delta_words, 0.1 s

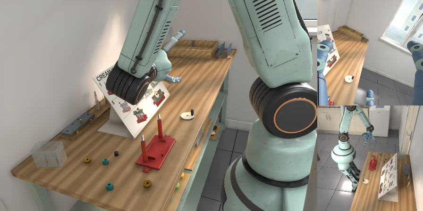R 10 223 708, 36 7 93, 93 8 -37, 142, tips 0 -82 147, 71 41 147, -71 41 147. Base. Camera 1421, -3 49 87, 100 7 0

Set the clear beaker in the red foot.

R away 1 B512517492
